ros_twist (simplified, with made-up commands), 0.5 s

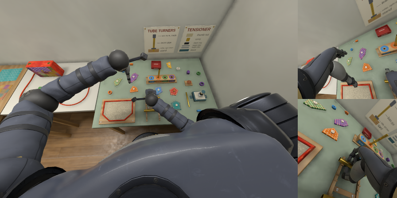R 425 -129 808, 0 0 -100, 96 -29 0, 13, tips 17 27 107, 17 66 108, 7 43 74, -10 40 66, -21 39 59. L 518 -28 1036, 0 0 -100, -100 0 0, 96, tips 15 12 123, 21 -106 124, 4 -106 125, -13 -107 122, -28 -104 102. Base. Camera 108 -21 1500, 41 -14 -90, -33 -94 0

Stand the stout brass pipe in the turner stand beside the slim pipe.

right_twist: {linear: {x: 0.000, y: -0.001, z: -0.005}, angular: {x: 0.00, y: 0.00, z: 0.00}}
right_gripper: {position: 0.006}
right_thumb: {thumb_x: 0.000, thumb_y: 0.010, thumb_z: 0.000}
right_index: {index_x: 0.002, index_y: -0.010, index_z: 0.000}
right_middle: {middle_x: 0.000, middle_y: 0.000, middle_z: 0.000}
right_ring: {ring_x: 0.000, ring_y: 0.000, ring_z: 0.000}
right_little: {little_x: 0.000, little_y: 0.000, little_z: 0.000}
left_twist: {linear: {x: 0.000, y: 0.000, z: 0.000}, angular: {x: 0.00, y: 0.00, z: 0.00}}
left_gripper: {position: 0.096}
left_thumb: {thumb_x: 0.000, thumb_y: 0.000, thumb_z: 0.000}
left_index: {index_x: 0.000, index_y: 0.000, index_z: 0.000}
left_middle: {middle_x: 0.000, middle_y: 0.000, middle_z: 0.000}
left_ring: {ring_x: 0.000, ring_y: 0.000, ring_z: 0.000}
left_little: {little_x: 0.000, little_y: 0.000, little_z: 0.000}
cmd_vel: {linear: {x: 0.000, y: 0.000}, angular: {z: 0.000}}
